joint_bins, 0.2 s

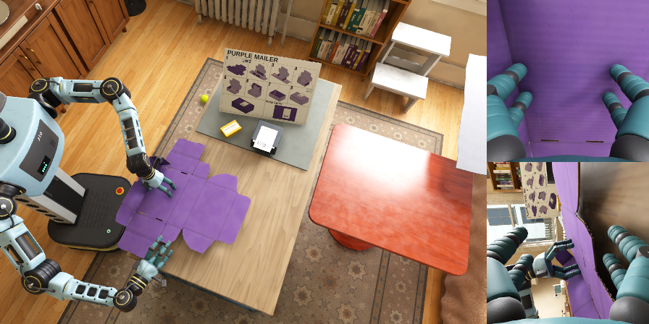R joints 37 44 -22 62 -53 72 -84, 587 -269 851, 40 90 -16, -6 -15 -99, 85, tips 18 -51 131, 19 51 131, -19 51 131, -19 -51 131. L joints 96 10 -102 78 -92 73 55, 514 -24 803, 21 -6 -98, 94 -25 22, 88, tips 18 52 131, 19 -52 131, -19 -52 131, -19 51 131. Torso joints 543. Base. Camera 843 -471 2094, 0 43 -90, 99 10 5

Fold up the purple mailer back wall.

132 119 122 132 123 117 132 196 128 128 128 128 128 128 128 128 128 128 128 128 128 128 128 128 128 128 128 195 128 128 128 128 128 128 128 128 128 128 128 128 128 128 128 128
